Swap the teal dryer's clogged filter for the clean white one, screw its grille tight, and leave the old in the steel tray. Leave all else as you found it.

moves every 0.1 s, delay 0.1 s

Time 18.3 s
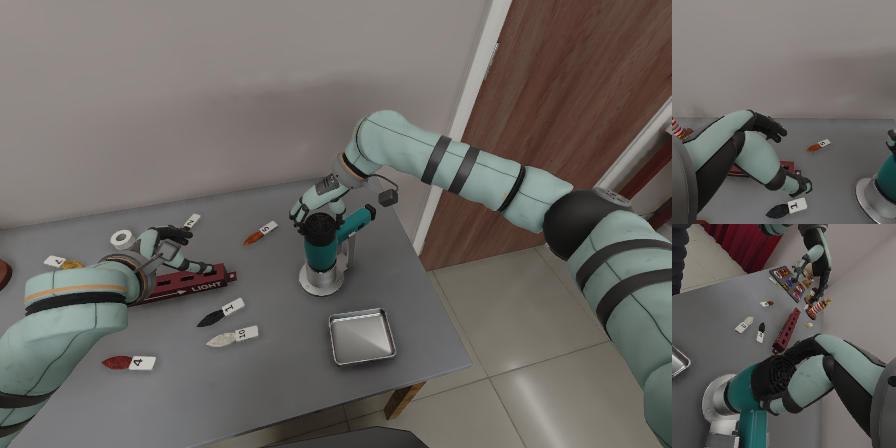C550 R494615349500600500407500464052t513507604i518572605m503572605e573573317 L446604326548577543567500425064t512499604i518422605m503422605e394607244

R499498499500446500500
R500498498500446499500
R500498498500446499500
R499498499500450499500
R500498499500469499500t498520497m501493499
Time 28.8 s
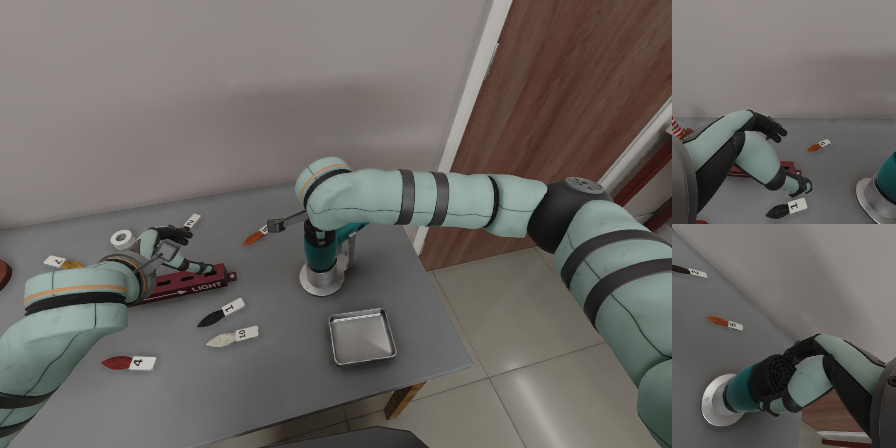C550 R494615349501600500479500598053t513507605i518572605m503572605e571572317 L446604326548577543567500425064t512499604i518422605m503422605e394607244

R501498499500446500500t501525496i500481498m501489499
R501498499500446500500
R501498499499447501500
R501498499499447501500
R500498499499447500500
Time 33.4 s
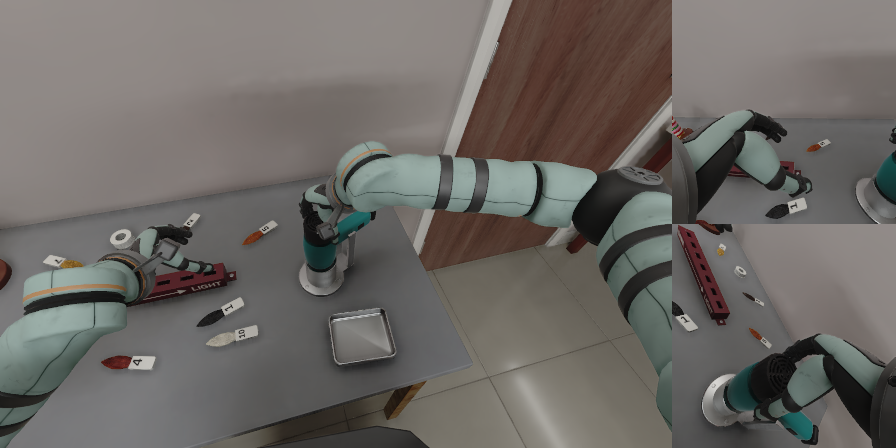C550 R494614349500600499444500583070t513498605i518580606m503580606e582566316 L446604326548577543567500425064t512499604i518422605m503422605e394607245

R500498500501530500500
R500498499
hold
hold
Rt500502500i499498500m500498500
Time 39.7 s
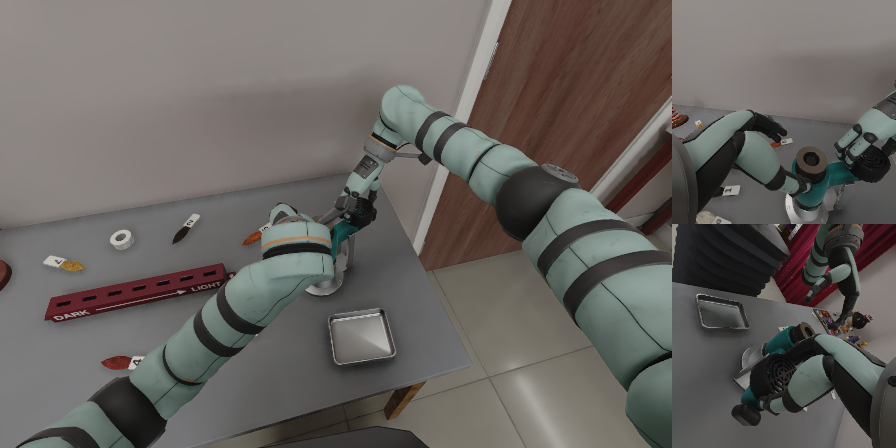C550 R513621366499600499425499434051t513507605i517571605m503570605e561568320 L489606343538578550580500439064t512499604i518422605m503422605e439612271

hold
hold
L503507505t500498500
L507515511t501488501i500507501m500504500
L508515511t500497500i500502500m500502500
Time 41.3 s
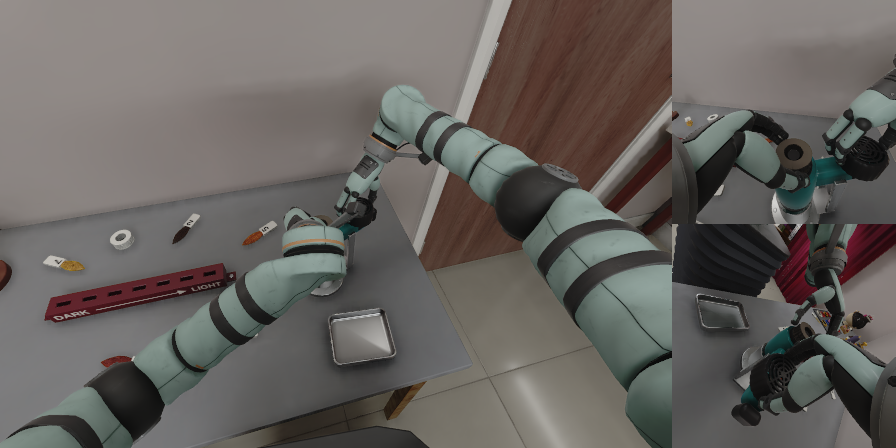C550 R513621366499600499425499434051t513507605i517571605m503570605e561568319 L493615349538578550580500439051t513493605i518430605m504429605e438609274

Lt500496500i500505500m500505500
Lt500496500i500505500m500505500
Lt500496500i500505500m500505500
Lt500501500i500499500m500505500
Lt500500499i500500501m500501500
Lt500492499i500504499m500502499
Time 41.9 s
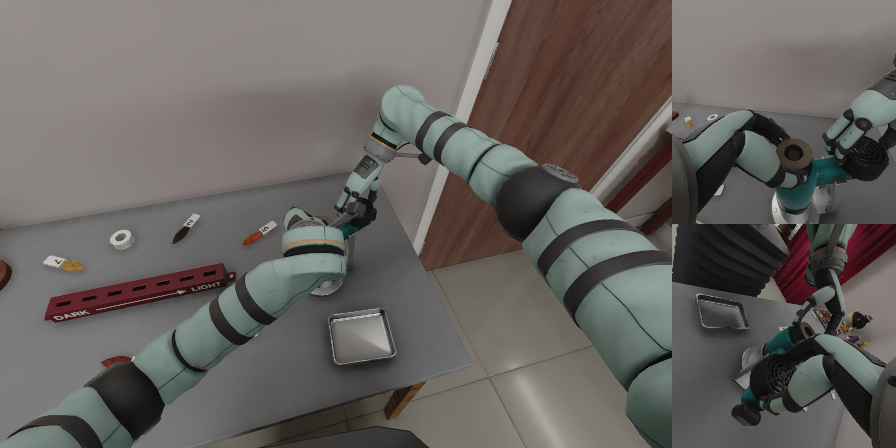C550 R513621366499600499425499434051t513507605i517571605m503570605e561568319 L493615349538578550580500439043t513491605i518435605m504436606e438609274

Lt501484498i500510498m500504498
Lt501479497i500513497m500506498
hold
L500496499t502480497i499513498m500507499
Rt500525496 L500494499
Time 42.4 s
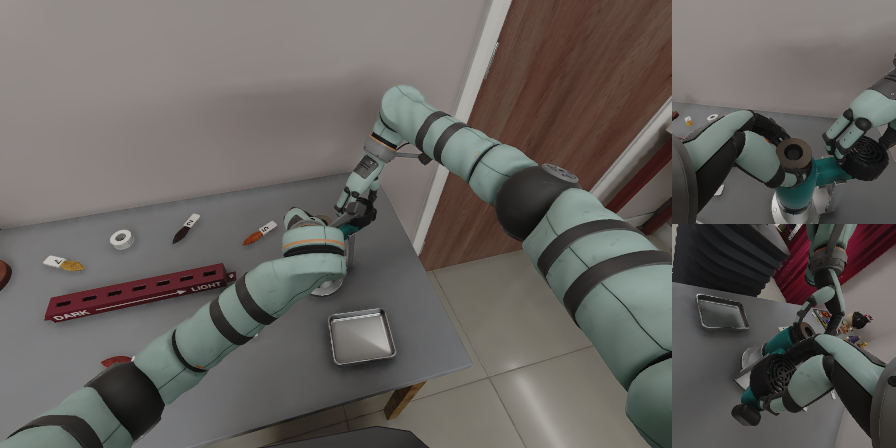C550 R513621366499600499425499434051t513507605i517571605m503570605e561568319 L493615349538578550580500439039t512488604i518436605m503437605e438609274

L499492499
L499491499
L500491499
L500491499
L499490499
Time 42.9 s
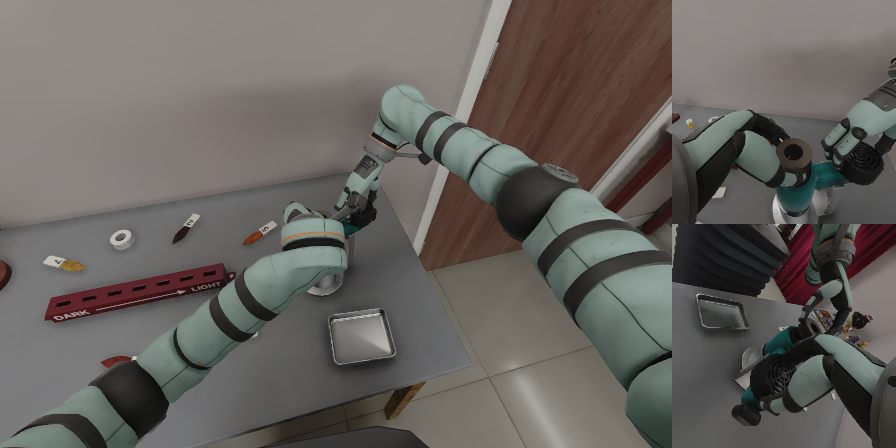C550 R513621366499600499425499434051t513507605i517571605m503570605e561568319 L493611349538578550580500439039t513488605i518436605m503437605e439609274

L499491499
L500494499
hold
hold
hold
L508496483500504500500e500503496
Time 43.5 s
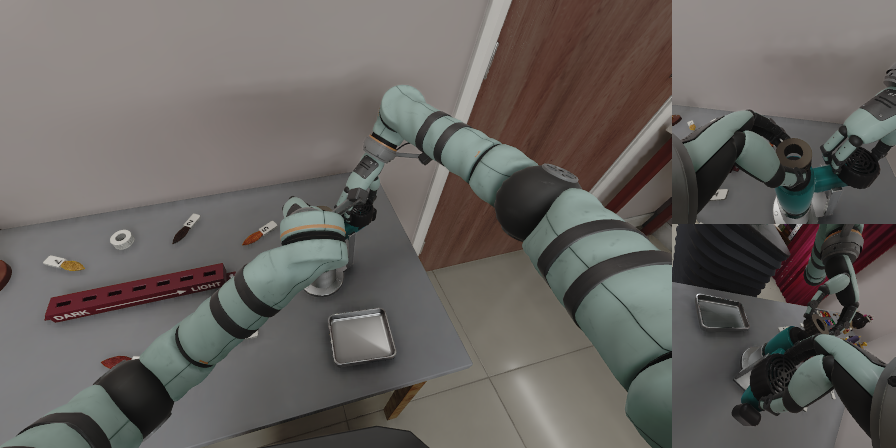C550 R513621366499600499425499434051t513507605i517571605m503570605e561568319 L493609349538578550580500439039t513488605i518436605m503437605e441608275

L518494466500509500500e502508489
L523496457500511500500e503511485
L524502455500512500500
L524511457500514500500
L522520460499514500500e489509487
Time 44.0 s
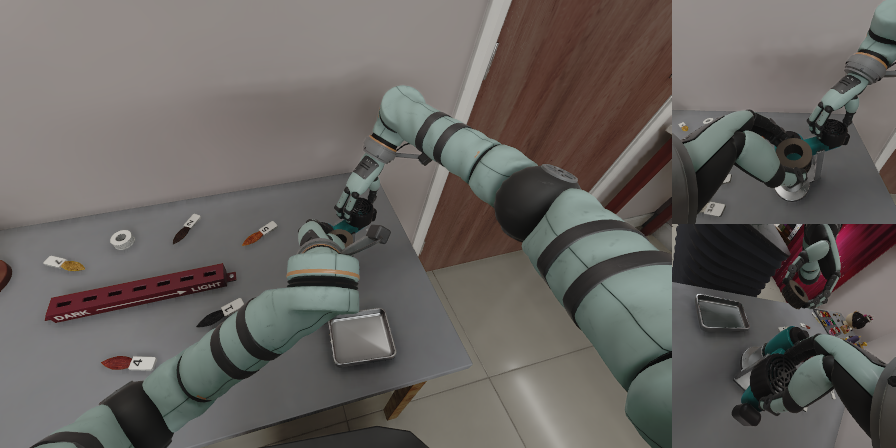C550 R513621366499600499425499434051t512507605i517571605m503570605e561569320 L504609330546577543567501426039t513488605i518436605m503437605e441615266

L518532468499508500500e487507489
L513541475e489506489
L508547483e488504491
L506549489e488502495
L504547492e491502496
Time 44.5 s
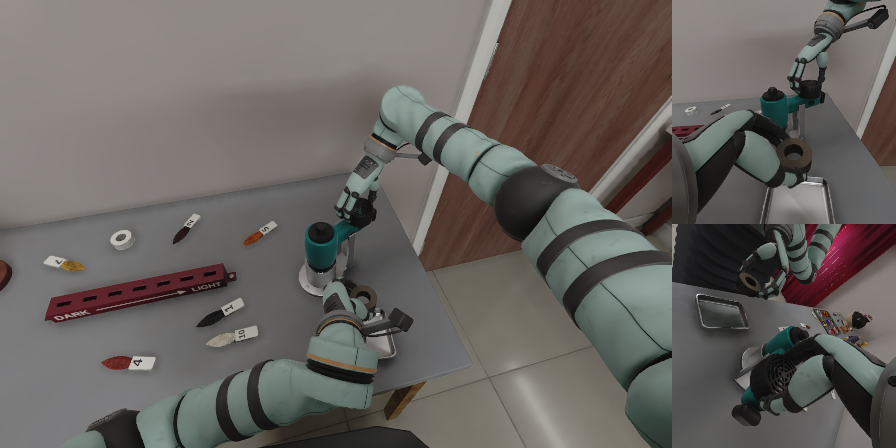C550 R513621366499600499425499434051t512507605i517571605m503570605e561568320 L512627317550578538560501420039t513488605i518436605m503437605e436617262

L502543493e496506489
L501536495e499506488
R500500498 L500527497e500505490
L500520499e501505490
L500515499t501480496e501503493
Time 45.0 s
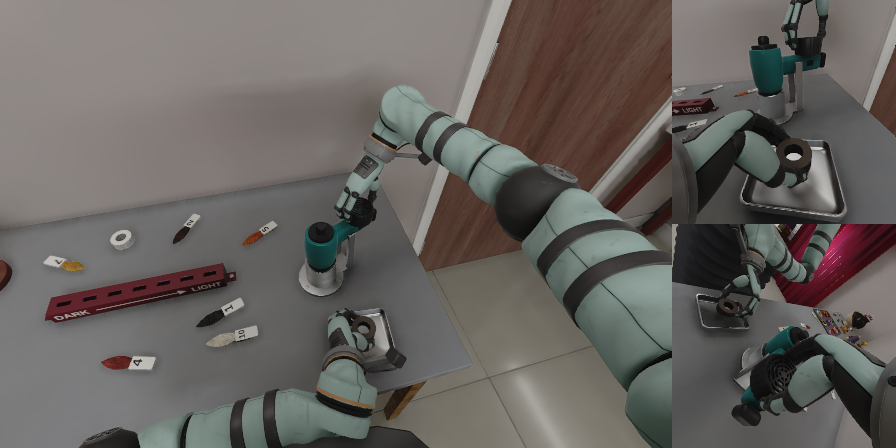C550 R513621366499600499425499434051t512507605i517571605m503570605e561568320 L514650314550578538560501420039t513488605i518436605m503437605e435620256

L500510499e500501498
L499507500e499499500
hold
L500500499500501500500
L500500499
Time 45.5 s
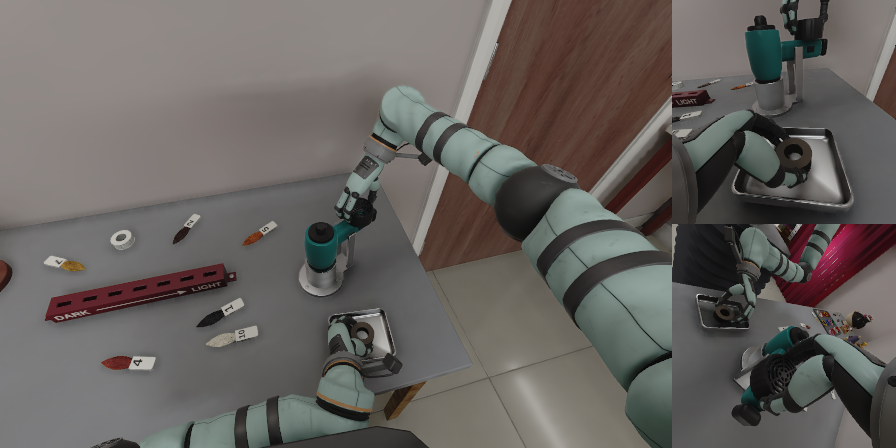C550 R513622366499600499425499434051t512507605i517571605m503570605e561569320 L514656314550578538560500420039t513488604i518436605m503437605e435621255

hold
Rt502525496m501493500 Lt500485498i500510499m500505499
L499499499t500495500i500503500m500502500
L499498499t500501500i500499500m500499500
L500497500t500501500i500499500m500499500
R499501498501500499500 L500496500t500501500i500498500m500498500
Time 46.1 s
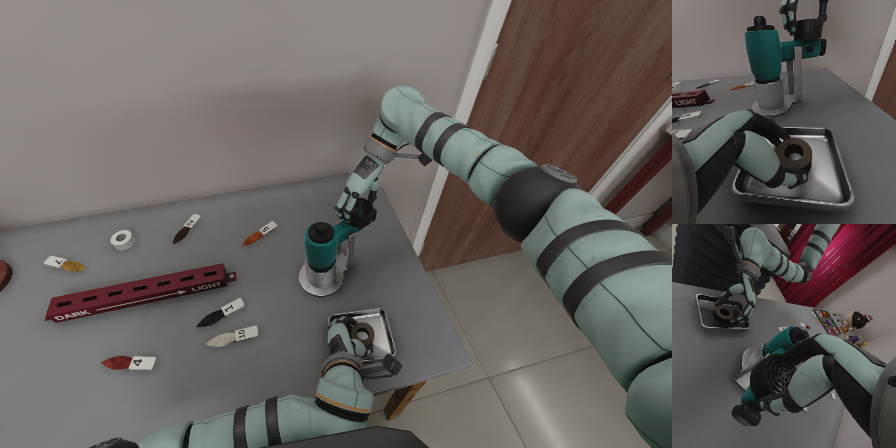C550 R513622366499600499425499434052t512507605i517571605m503570605e561569320 L514655314551578537559500419041t513490605i518435606m503436606e435621255

L500492499t500502500i500498500m500498500
L499488499t500505500i500494500m500493500
L499483499t500508500i500491500m500489500
L497478500500499500500t500506500
L487475504500497500500t500503500e494500501
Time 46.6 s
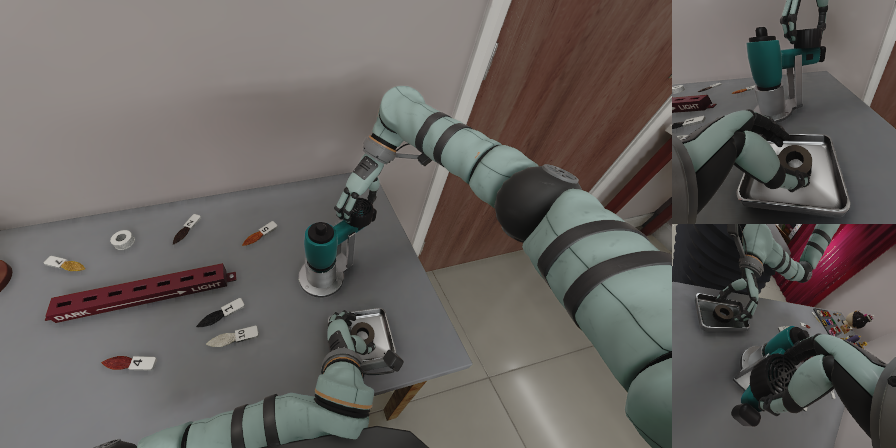C550 R513622366499600500425499434052t513507605i517571605m503570605e561569320 L513651314550578537559500419053t513494605i518429606m503429606e435621254

L474476509500495500500e486499501
L462483513500493500500
L454491515500492500500e478502487
L451495517501491500500e477501486
L451495517501491500500e476497492
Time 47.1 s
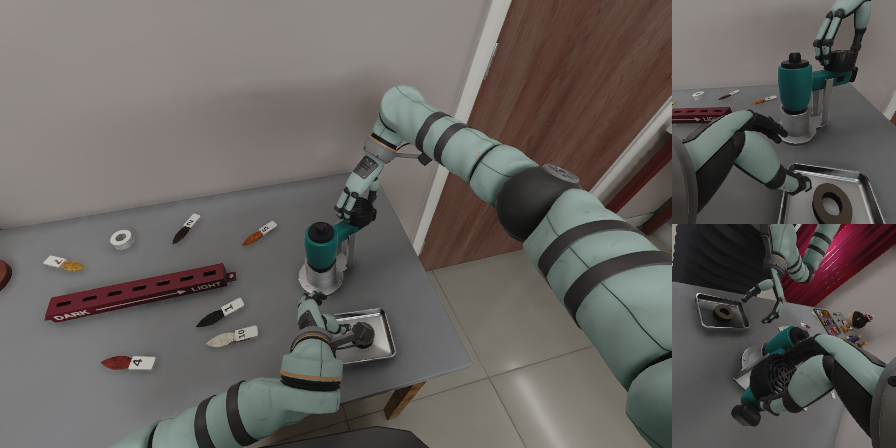C550 R513621366499600500425499434052t513507605i517571605m503570605e561569320 L498641319547578541567500426061t512498605i518425606m503424606e427621251

L451495516501491500500e475494496
R500501499 L451496516500491500500e475493497
L451496517500491501500e477492498
L451495517500491501500e478491499
L452495517500491500500e479491499
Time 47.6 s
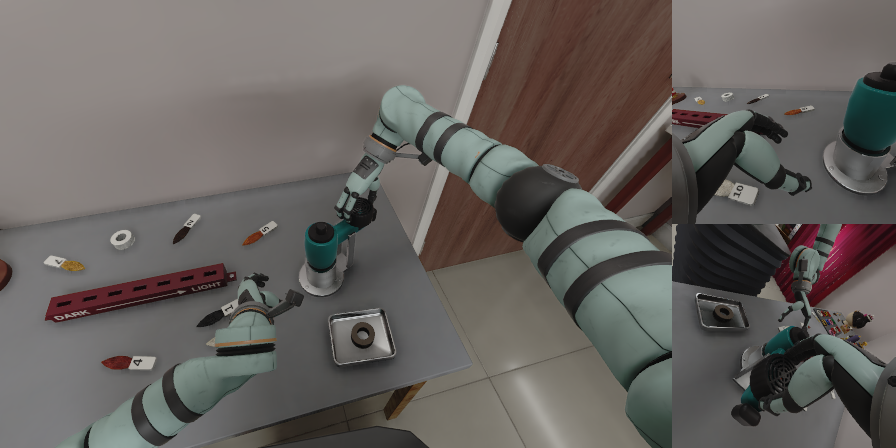C550 R513621366499600500425499434052t513507605i517571605m503570605e561569320 L470639329539578549578500438061t512498605i518425606m503424606e414618248

L452495517501491500500e480490500
L452495516501491500500e480489501
L451495516500491500500e482489501
Rt503526495 L451496517500491501500e484489502
L452497517500490501500e485488504
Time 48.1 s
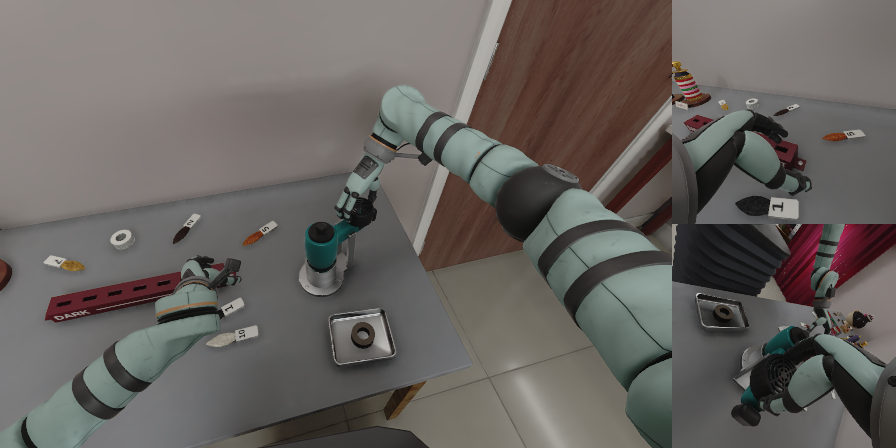C550 R513621366500600500425499434052t513507605i517571605m503570605e561569320 L443637339531578555588499452061t512498605i518425606m503424606e402612247

L452498517500490500500e487489505
L452499516500490500500e488489505
L452501516500491501500e489489506
L452503517501492501500e491488507
L452506517501492500500e492489508
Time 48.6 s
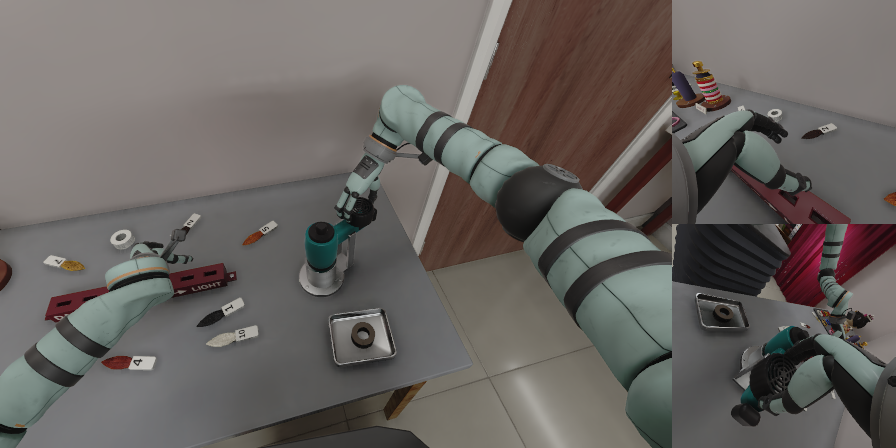C550 R513621366500600500425500434051t514507604i517571605m503570605e562569320 L415637349520578559595500468061t512498605i518425606m503424606e394606249

L452507516500491500500e494489511
L453509516500491500500
L454510516500492501500
L457511515500492501500
L460511514500492500500
